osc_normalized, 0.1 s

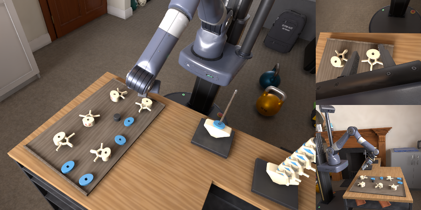R 468 -60 138, -61 -31 -73, -46 89 0, 47. Base. Camera 988 310 716, -59 -35 -73, -59 80 9

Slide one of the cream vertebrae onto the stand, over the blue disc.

[0.026, -0.103, -0.005, -0.007, 0.003, 0.170, 0.15, 0.000, 0.000, 0.000]
